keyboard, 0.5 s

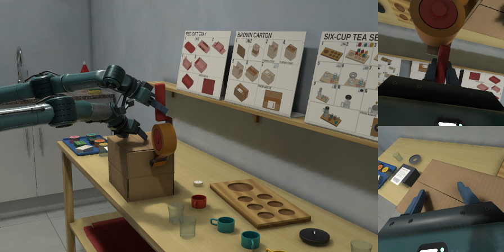R -209 408 1689, 37 58 72, 89 0 -46, 78. L -90 265 1492, 72 57 39, -46 -3 89, 22. Base. Camera 616, 0 21 98, 100 -1 0

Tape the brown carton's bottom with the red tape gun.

L> a5 w10 x22
